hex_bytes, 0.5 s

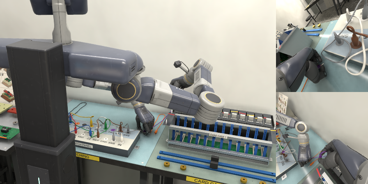R 155 595 1331, -47 87 -15, -20 6 98, 0, tips 15 38 124, 17 57 125, 7 45 63, -10 43 56, -22 42 51. L 35 790 1318, 0 100 0, -59 0 80, 5, tips 17 -33 106, 18 -62 108, 7 -44 75, -10 -40 66, -21 -39 59. Base. Camera 787, 0 39 92, 100 -1 0

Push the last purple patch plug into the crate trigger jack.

800800800800800800FFF800800800800800800800800800800800800800800800800800800800800800FFF801828801813837803800800800800800800800800800800800800
